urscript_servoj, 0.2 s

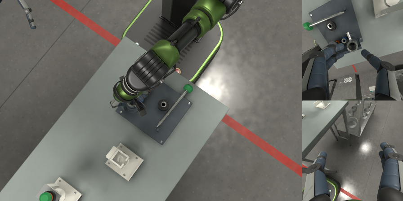R joints 37 8 79 58 -107 12, 547 -338 141, 70 36 -61, 47 -88 2, 126, tips 0 -75 146, 12 74 147, -12 74 147. L joints -4 1 107 15 -71 158, 527 159 176, 0 0 -100, 90 -44 0, 42, tips 0 30 146, 12 -29 147, -12 -29 147. Torso joints 812. Base. Camera 690 358 1309, -17 -12 -98, -59 81 0
servoj([0.6518, 0.1404, 1.3704, 1.0194, -1.8715, 0.2012]) # right
rq_move(0) # right
set_thumb([0.000, -0.075, 0.146]) # right
set_index([0.012, 0.074, 0.147]) # right
set_middle([-0.012, 0.074, 0.147]) # right
servoj([-0.0757, 0.0221, 1.8626, 0.2600, -1.2357, 2.7571]) # left
rq_move(170) # left
set_thumb([0.000, 0.030, 0.146]) # left
set_index([0.012, -0.029, 0.147]) # left
set_middle([-0.012, -0.029, 0.147]) # left
set_torso([0.812])
set_base([0.000, 0.000, 0.0000])

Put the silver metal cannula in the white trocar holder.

servoj([-0.0736, 0.0170, 1.8196, 0.2658, -1.1891, 2.7417]) # left
rq_move(173) # left
set_thumb([0.000, 0.029, 0.146]) # left
set_index([0.012, -0.028, 0.147]) # left
set_middle([-0.012, -0.028, 0.147]) # left
set_base([0.000, 0.000, -0.0003])
